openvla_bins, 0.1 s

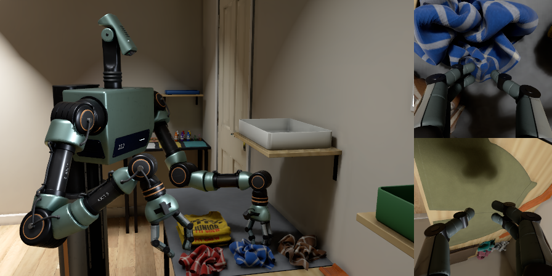R -76 291 972, 39 92 2, 85 -37 39, 28, tips 0 -23 146, 12 22 147, -12 22 147. L 187 389 1351, -4 100 6, -65 -7 76, 25, tips 0 21 146, 12 -21 147, -12 -21 147. Base. Camera 1413, 1 -98 -18

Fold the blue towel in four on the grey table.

128 128 128 128 128 128 56 128 128 128 128 128 128 128 128 128 127 130 128 127 128 129 51 128 128 128 128 128 128 128 128 128 128 128 128
